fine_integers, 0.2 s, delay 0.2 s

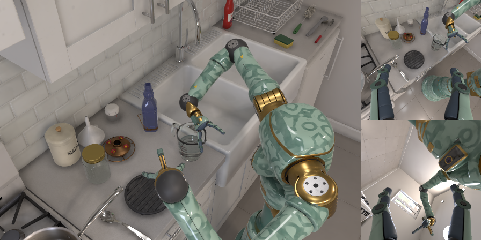R 210 -164 250, -30 93 -22, -69 -5 73, 83, tips 0 -50 96, 0 49 97. L 391 50 404, 3 -77 -64, -99 -9 7, 83, tips 0 50 96, 0 -49 97. Camera 439 616 1128, -11 -71 -70, -99 15 1
20985,-16402,25027,-11239,19656,17757,8320,0,-4954,9643,0,4905,9684,39133,5007,40408,17930,-15877,7711,8320,0,4966,9636,0,-4936,9670

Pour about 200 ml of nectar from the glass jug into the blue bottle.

20095,-21133,21025,-15605,23961,13792,8320,0,-4950,9645,0,4898,9687,39120,4995,40401,17925,-15878,7726,8320,0,4966,9636,0,-4936,9670
